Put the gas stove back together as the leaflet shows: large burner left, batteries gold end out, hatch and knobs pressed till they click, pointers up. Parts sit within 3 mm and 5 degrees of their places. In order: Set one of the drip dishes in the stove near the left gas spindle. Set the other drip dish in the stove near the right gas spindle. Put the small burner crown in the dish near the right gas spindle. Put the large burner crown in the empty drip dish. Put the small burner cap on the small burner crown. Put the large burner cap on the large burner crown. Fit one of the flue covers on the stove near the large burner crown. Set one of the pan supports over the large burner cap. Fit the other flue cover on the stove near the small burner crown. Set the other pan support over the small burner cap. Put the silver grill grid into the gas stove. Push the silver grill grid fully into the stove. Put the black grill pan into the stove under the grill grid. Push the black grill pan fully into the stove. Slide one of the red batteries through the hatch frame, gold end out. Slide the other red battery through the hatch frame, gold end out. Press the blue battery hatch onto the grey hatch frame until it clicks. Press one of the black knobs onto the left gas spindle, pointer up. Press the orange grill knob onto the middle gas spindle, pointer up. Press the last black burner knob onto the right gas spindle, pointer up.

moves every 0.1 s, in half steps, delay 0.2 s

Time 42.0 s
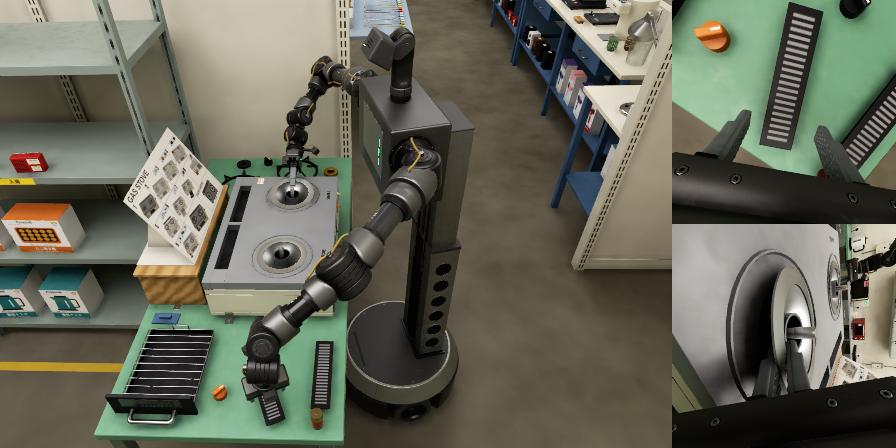C540 R451769619496549413498413451008e483703727 L445794422489596527593500537074e499696438

R502496502500500500516
R501492504
R501490504
R501490504
R500490508
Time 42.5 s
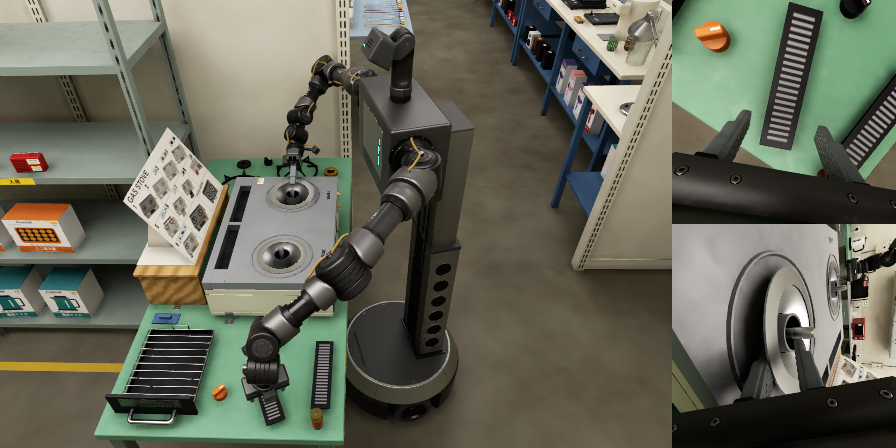C540 R451768620496549413498413451024e484703727 L445794422489596527593500537074e499696438

R499492512
R500496518
R501498525
R502500527
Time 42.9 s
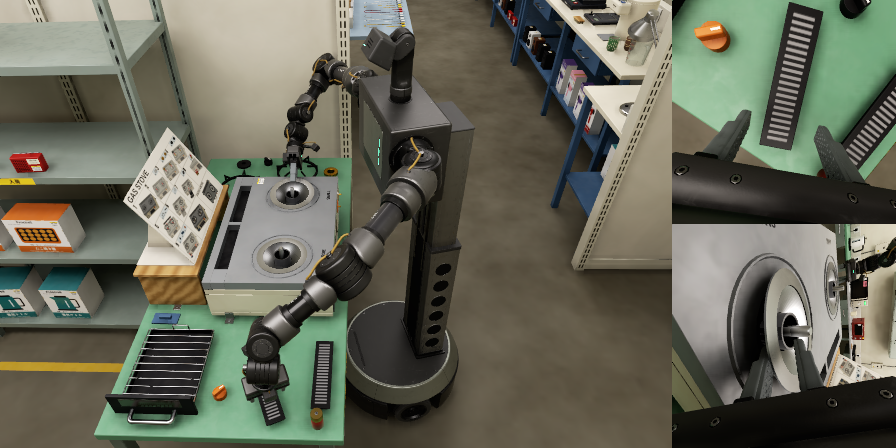C540 R451767621496549413498413451024e485701728 L445794422489596527593500537074e499696438

R502498529
R501496531
R501488535
R501472541
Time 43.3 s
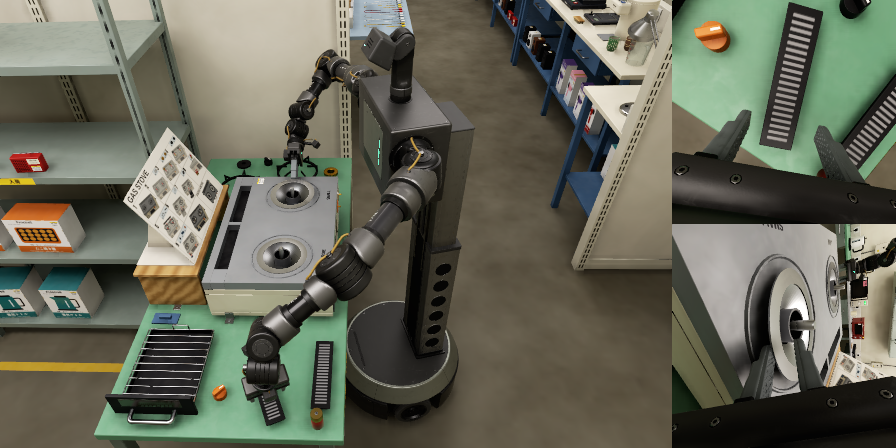C540 R451766628496549413498413451024e488698730 L445794422489596527593500537074e499696438

R504462548502500498540
R516490569518496492540
R528526588534492485540
R531550601543490481540
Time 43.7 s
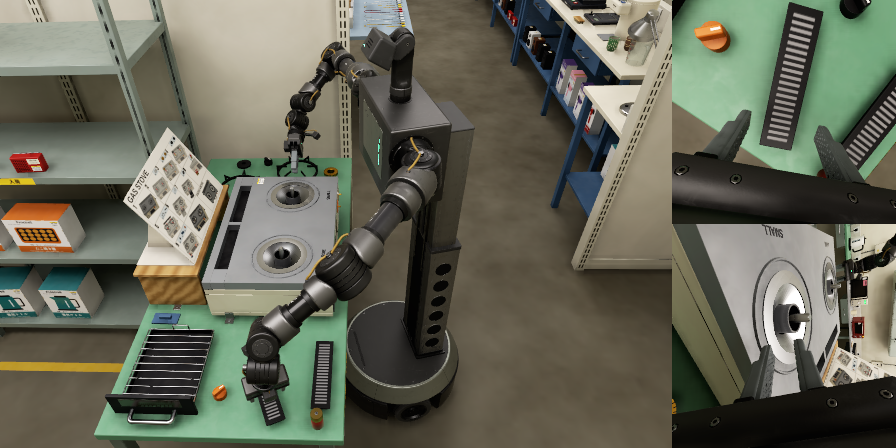C540 R452761637497550414498414450027e494692733 L445794422489596527593500537074e499696438

R528558604545490479536
R526562604545490479500
R525566602545490481500
R525566600545488481500
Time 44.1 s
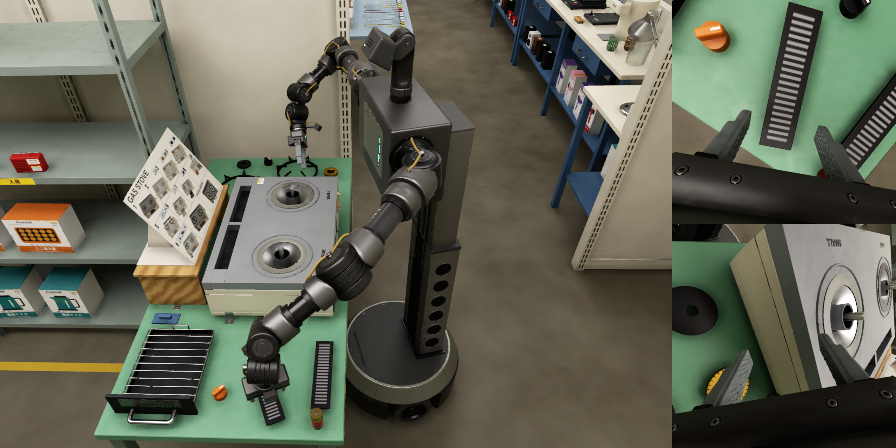C540 R457769654508570429492429430077e497687734 L445794422489596527593500537074e499696438

R527568600545488479500
R532568597545490481500
R536568596545490481500e466522486
R545566592543488481500e467522485
